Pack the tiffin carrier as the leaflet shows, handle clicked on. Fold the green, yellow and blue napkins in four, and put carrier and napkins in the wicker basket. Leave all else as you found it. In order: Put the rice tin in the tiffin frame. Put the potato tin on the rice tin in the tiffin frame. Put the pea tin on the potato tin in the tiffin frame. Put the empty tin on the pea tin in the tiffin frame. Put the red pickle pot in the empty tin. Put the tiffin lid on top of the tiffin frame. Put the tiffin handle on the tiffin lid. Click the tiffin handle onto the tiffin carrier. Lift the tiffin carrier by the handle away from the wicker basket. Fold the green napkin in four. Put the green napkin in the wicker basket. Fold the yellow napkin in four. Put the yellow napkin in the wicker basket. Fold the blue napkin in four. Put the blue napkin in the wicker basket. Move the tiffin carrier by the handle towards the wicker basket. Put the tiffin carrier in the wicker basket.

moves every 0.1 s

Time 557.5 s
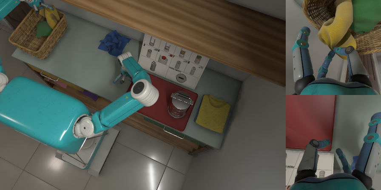C570 R477798393500600500458500591024t500481623i596500608m500519623r404500608e501711334 L334782521519589541462545419000t500510621i575500622m500497622r424500622e286739438

L500506500
L500508499
L499510499
L499510498501500499500e496502499
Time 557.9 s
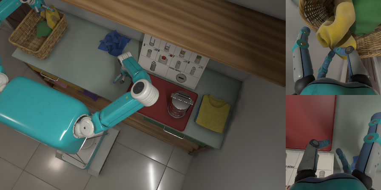C570 R477798393500600500458500591024t500481623i596500608m500519623r404500608e501711334 L334786521519589541462545419000t500510621i575500622m500497622r424500622e286741438

L498510496e495500499
L497509495
L497509494
L497509493
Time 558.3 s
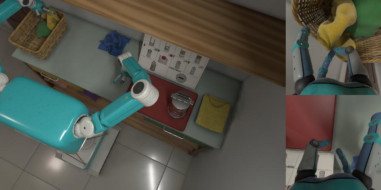C570 R477798393500600500458500591024t500481623i596500608m500519623r404500608e501710334 L333791519519589542463546419000t500510621i575500622m500497622r424500622e283742437

L497508493
L497508493
L497508492
L497508492
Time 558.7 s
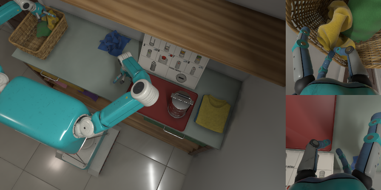C570 R477798393500600500458500591024t500481623i596500608m500519623r404500608e501710334 L332795517519589542463546419000t500510621i575500622m500497622r424500622e280742435

L496508492
L496508492
L496507492
L497507491
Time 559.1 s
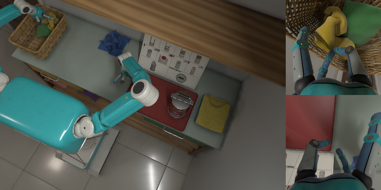C570 R477798393500600500458500591024t500481623i596500608m500519623r404500608e501710334 L331799514519589542463546419000t500510621i575500622m500497622r424500621e277743434

L496507491
L496507491
L496507491501500499500
L497506492
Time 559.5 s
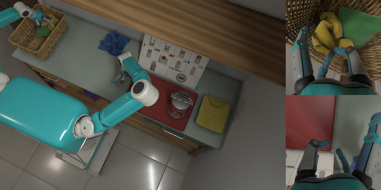C570 R477798393500600500458500591024t500481623i596500608m500519623r404500608e501710334 L329803510520588542463547420000t500510621i575500622m500497622r424500622e273744432

L497505493
L497504495
L497504495
L498502496
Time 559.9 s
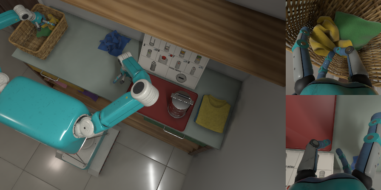C570 R477798393500600500458500591024t500481623i596500608m500519623r404500608e501710334 L328806508520588542463547420000t500510621i575500622m500497622r424500622e271744431

L499501497
hold
hold
hold
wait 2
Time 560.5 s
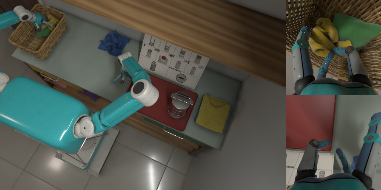C570 R477798393500600500458500591024t500481623i596500608m500519623r404500608e501710334 L328806507520588542463547420000t500510621i575500622m500497622r424500622e271744431

L500494499
L500488500500500501500
L500481500499500501500
L500477500
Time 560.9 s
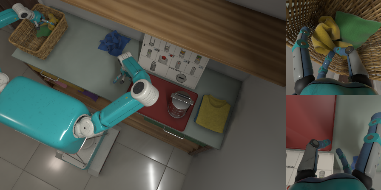C570 R477798393500600500458500591024t500481623i596500608m500519623r404500608e501710334 L328801507519589542463546419000t500510621i575500622m500497622r424500622e271743431

L500471501498500501500
L500466501497500501500
L501465501497500502500
L500465500
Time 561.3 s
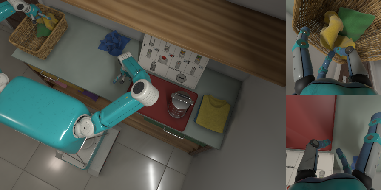C570 R477798393500600500458500591024t500481623i596500608m500519623r404500608e501710334 L328787508517591538462542418000t500510621i575500622m500497622r424500621e273739431

L500465499498500501500
L499465497
L500465496499500501500
L499465494499500501500
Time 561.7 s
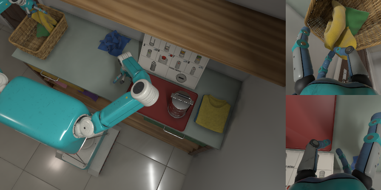C570 R477798393500600500458500591024t500481623i596500608m500519623r404500608e501710334 L328773507516592537461540417000t500510621i575500622m500497622r424500621e275734431

L499465493
L499466493499500501500e504486498
L501470490498500501500e503485496
L503475487498499500500e502490498
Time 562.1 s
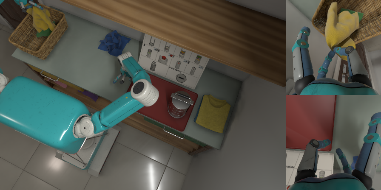C570 R477798393500600500458500591024t500481623i596500608m500519623r404500608e501710334 L328760503515593535461538416000t500510621i575500622m500497622r424500622e276728430

L505481483497494500500e501493498
L508486480495490500500e502493498
L511492476494488499500e501494498
L513496474494488499500e501494498
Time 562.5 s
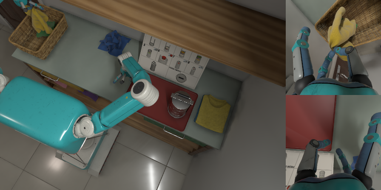C570 R477798393500600500458500591024t500481623i596500608m500519623r404500608e501710334 L332755494512595530474532409000t500510621i575500622m500497622r424500621e276725429

L512498473494488499500
L513498472494488499500
L513498471494488499500
L513498472495488499500
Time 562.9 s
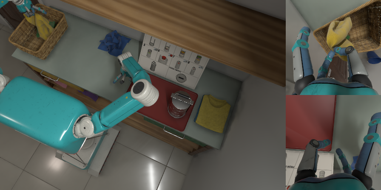C570 R477798393500600500458500591024t500481623i596500608m500519623r404500608e501710334 L337755482508597523492524403000t500510621i575500622m500497622r424500622e277723428

L513498472494487499500
L513498472494487499500
L514499473494488499500
L513499475494488499500
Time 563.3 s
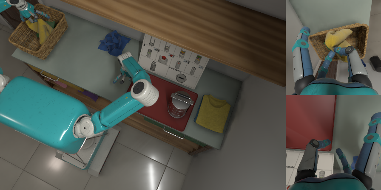C570 R477798393500600500458500591024t500481623i596500608m500519623r404500608e501710334 L343755470505599516511515402000t500510621i575500622m500497622r424500622e278721428

L513500477495488499500
L513501480496487499500
L512501483496487500500
L512501485497487500500
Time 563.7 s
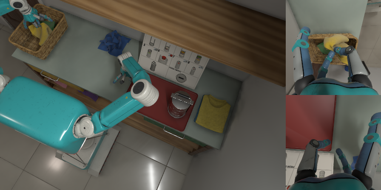C570 R477798393500600500458500591024t500481623i596500608m500519623r404500608e501710334 L348756462503599511530509405000t500510621i575500622m500497622r424500621e281720429

L512502486498487500500
L512502487498487500500
L512502487497487500500
L513502487497486500500
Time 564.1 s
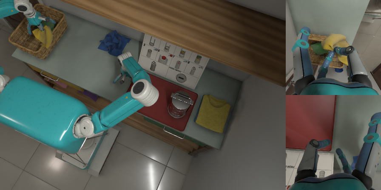C570 R477798393500600500458500591024t500481623i596500608m500519623r404500608e501710334 L354758456501600508548506413000t500510621i575500622m500497622r424500621e285719431

L513502488498486500500e509496502
L512502488498487500500e509495501
L512502487498487500500e509496502
L512502487498487500500e509497502
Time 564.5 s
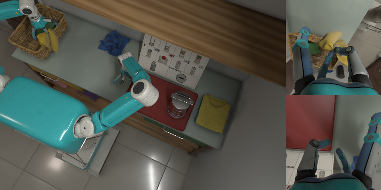C570 R477798393500600500458500591024t500481623i596500608m500519623r404500608e501710334 L359759451500600505565504424000t500510621i575500622m500497622r424500621e289718432

L512503487497487500500
L512504488497487500500
L511505489498486500500
L509508489498487500500
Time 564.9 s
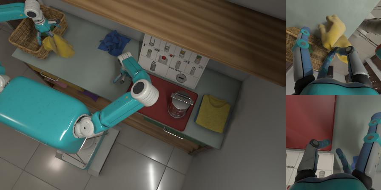C570 R477798393500600500458500591024t500481623i596500608m500519623r404500608e501711334 L364762446499600501579501439000t500510621i575500622m500497622r424500621e294717433

L507514492499488499500
L506520494499489499500
L504523496500491500500
L502523497500493500500
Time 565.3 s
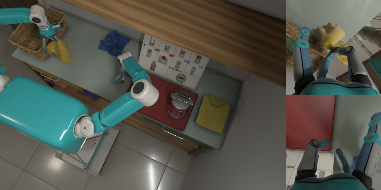C570 R477798393500600500458500591024t500481623i596500608m500519623r404500608e501711334 L367771444500600500587500451000t500510621i575500622m500497622r424500621e295719434

L501520498500494500500
L500516499500495500500
L500512499500496500500
L500508499
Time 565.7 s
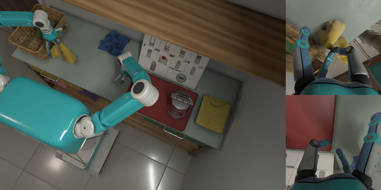C570 R477798393500600500458500591024t500481623i596500608m500519623r404500608e501711334 L367778444500600499591500458000t500510621i575500622m500497622r424500621e295722436

L500503499500499500500
hold
hold
hold
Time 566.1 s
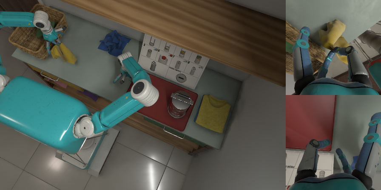C570 R477798393500600500458500591024t500481623i596500608m500519623r404500608e501711334 L367779444499600499591500458000t500510621i575500622m500497622r424500621e296723436

hold
hold
hold
hold
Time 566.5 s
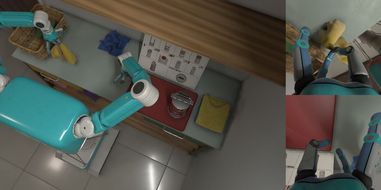C570 R477798393500600500458500591024t500481623i596500608m500519623r404500608e501711334 L367779444499600499591500458000t500510621i575500622m500497622r424500621e296723436

hold
hold
hold
hold
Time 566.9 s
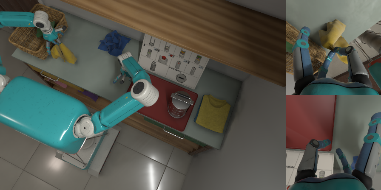C570 R477798393500600500458500591024t500481623i596500608m500519623r404500608e501711334 L367779444499600499591500458000t500510621i575500622m500497622r424500621e296723436

hold
hold
hold
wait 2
R499498499500501501500t500494500m500506500 L500497499
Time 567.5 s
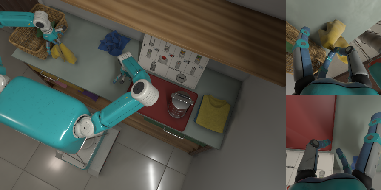C570 R477798393500600500458500591024t500481623i596500608m500519623r404500608e501711334 L367779444499600499591500458000t500510621i575500622m500497622r424500621e296723436

R497498499500502502500 L501496498
R496498500500503503500 L502494498
R495498500500505503500 L502492498
R494498500500506504500t500499500 L503490497e503493498
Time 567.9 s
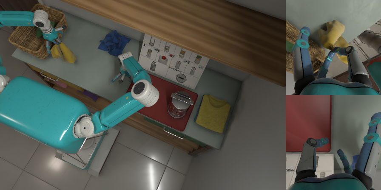C570 R475797394496600500464499593035t500476623i596500608m500524623r404500608e501711333 L368777443499600499591500458000t500510621i575500622m500497622r424500621e296722436

R493498500501507506500 L503489496
R493498499501508506500 L503489497
R493498499500508506500 L503489497
R492498500500508506500e500500499 L503488497
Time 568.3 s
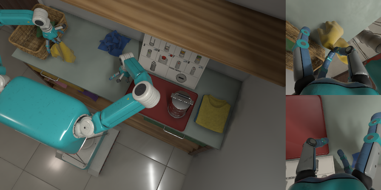C570 R472797394487599501475495597036t500475623i596500608m500525623r404500608e502712332 L369772442500600499591500458000t500510621i575500622m500497622r424500621e298719435

R493498500500508506500 L504488497
R493498499500508506500 L504489497
R493498500500508506500 L504490496
R492498500500508506500 L505491496
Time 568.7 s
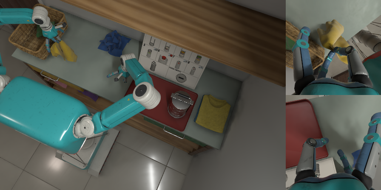C570 R469797394478598503487494599036t500475623i596500608m500525623r404500608e503712331 L371768441500600499591500458000t500510621i575500622m500497622r424500621e299718434

R492498500500508506500 L505492496
R492498499500507506500 L505492496
R493498499500507506500 L506493496
R493498500500508506500 L507493496
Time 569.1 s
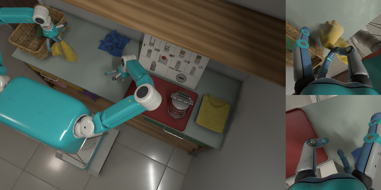C570 R465796394470595506500493600036t500475623i596500608m500525623r404500608e504714330 L374766439499600499591500458000t500510621i575500622m500497622r424500621e302716434

R492498500500508506500 L507494495
R492498499500508506500 L507495495
R492498499500508506500 L507496495
R493498500501508506500 L508496495
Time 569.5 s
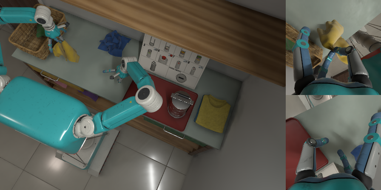C570 R462796395463592510512494599036t500475623i596500608m500525623r404500608e505715328 L377764438499600499591500458000t500510621i575500622m500497622r424500621e305715434

R493498500501507506500 L509497495501500500500
R493498499500507506500e501500497 L509498494
R492498499500508506500 L509498494
R492498500500508506500 L509498495
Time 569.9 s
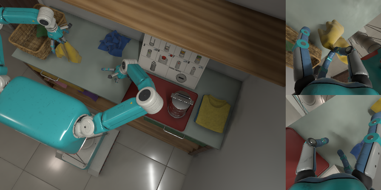C570 R459796395456589515524495597036t500475623i596500608m500525623r404500608e506715327 L381764436499600500591501458000t500510621i575500622m500497622r424500621e309715434

R492498500500508506500 L510498494
R492498499500508506500 L510498494
R492499499500508506500 L509498494
R491499499500508506500e506509495 L509498494
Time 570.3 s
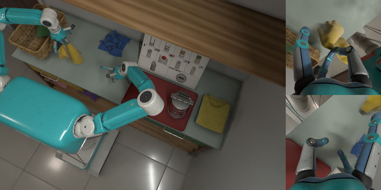C570 R455795395450584521536498593036t500475623i596500608m500525623r404500608e507717325 L386763433499600500591501458000t500510621i575500622m500497622r424500621e313714434

R490498499501507506500 L509498495
R490498499502505507500 L510498495
R489498499503503508500 L509498494
R488498499504502509500 L509498494
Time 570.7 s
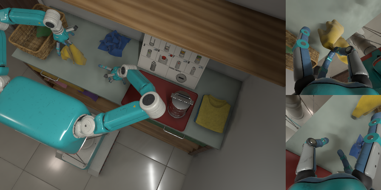C570 R451795396443578527543500590036t500475623i596500608m500525623r404500608e509720323 L390763431499600500591501458000t500510621i575500622m500497622r424500621e318714434

R487498498505502509500 L510498494
R487498498505502509500 L510498495e509496497
R487498498505501508500 L509499494
R486499498504501508500 L509498494500499499500
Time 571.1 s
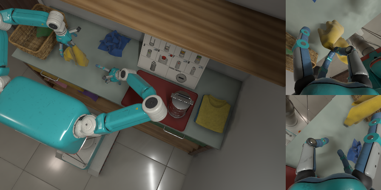C570 R445794395435568534545499589036t500475623i596500608m500525623r404500608e512725321 L394763429500600500591500458000t500510621i575500622m500497622r424500621e322713433

R486499499504502509500 L509498494
R486498499505502509500 L509498495
R487498498505502509500e507522495 L510498495
R487499498504501508500e507523496 L509498494
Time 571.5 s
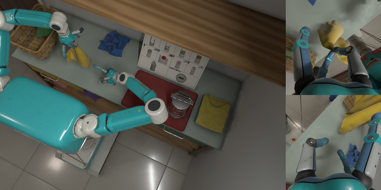C570 R439794395428556540548499588036t500475623i596500608m500525623r404500608e514732319 L399763427500600500591500459000t500510621i575500622m500497622r424500621e326712432

R489499498503501507500e505520497 L507498495501500500500
R490498499503501506500e504516497 L505499496
R492498499503501505500e503514498 L504499497
R494499499502501503500e502512499 L504498497
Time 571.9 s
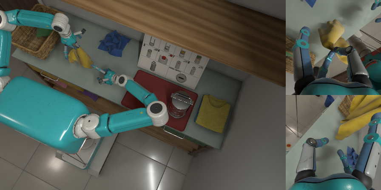C570 R435794395424549543549499587036t500475623i596500608m500525623r404500608e516740318 L401763425500600501591500459000t500510621i575500622m500497622r424500621e329712432

R496499498501501502500
L501499499
R499498499
hold
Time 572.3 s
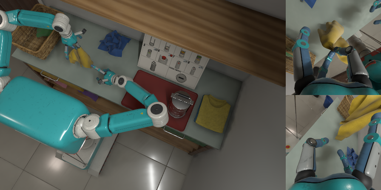C570 R434794395424547544550499587036t500475623i596500608m500525623r404500608e516742318 L402763425500600501591500459000t500510621i575500622m500497622r424500621e329712431

hold
hold
hold
hold
hold
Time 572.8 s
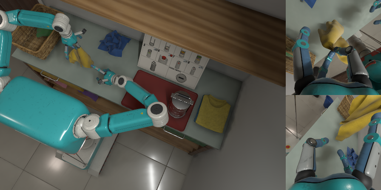C570 R434794395424547544550499587036t500475623i596500608m500525623r404500608e516742318 L402763425500600501591500459000t500510621i575500622m500497622r424500621e329712431

hold
hold
hold
hold
R499499500t500505500m500496500 L500498499500499500500
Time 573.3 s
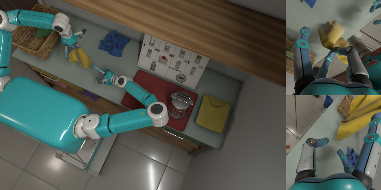C570 R434794395424547544550499587036t500475623i596500608m500525623r404500608e516742318 L402763425500600500591500459000t500510621i575500622m500497622r424500621e329712431

Rt500504498i500500501m500494498 L500498499500498500500
R498499501t500513494i496500503m500482492r503500503 L499499499500497500500
R498499501t500503499i499500500m500496499r500500501e500507502 L499499499500496500500
R498500501t500510496i498500502m500486494r503500503e500507502 L499498499500494500500
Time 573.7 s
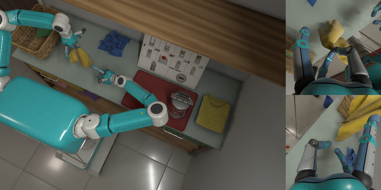C570 R434794396424547544550500587016t500484620i592500612m500514619r404500609e516743319 L401763425500600500593500464000t500510621i575500622m500497622r424500621e329712431

R498500501t500496503i504500497m500507504r499500499e499503504 L500498499500493500500
R497499502t500503499i503500497m500495498r500500499e499500505 L500498499500493500500
R496499502500501501500t500494504i503500497m500509505r498500498e499499505 L500498499500493500500
R497500501t500496502i503500497m500506503r497500497e499500504 L500499499500493500500
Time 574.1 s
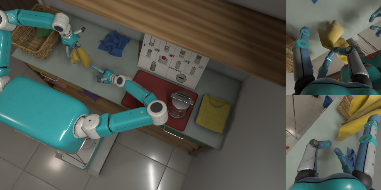C570 R432794397424547544550500586017t500484622i593500612m500514621r407500611e516743320 L402762425500600500597500474000t500510621i575500622m500497622r424500621e329711431

R497500501i502500498r497500497 L500499499500493500500
R497499502i502500498 L499498500500493500500
R497499502r497500497 L499497500500493500500
R497499501i502500498 L499498499500493500500
